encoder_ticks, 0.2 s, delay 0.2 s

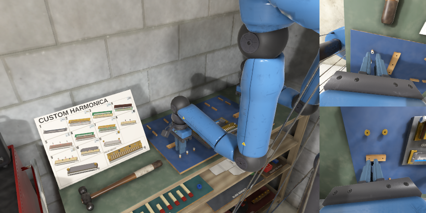R joints 1 3 107 0 -109 -10, 446 -224 81, 0 0 -100, -16 99 0, 9. L joints 8 -10 116 0 -106 -97, 367 254 59, 0 0 -100, 100 0 0, 16. Torso joints 780. Base. Camera -287 726 757, 74 -43 -51, -53 -85 -5
2062,2078,3263,2047,806,1930,9,2135,1935,3367,2049,841,940,16,780,0,0,2048

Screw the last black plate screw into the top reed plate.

1972,2056,3293,2046,796,1502,7,2135,1935,3368,2049,841,940,16,780,0,0,2048
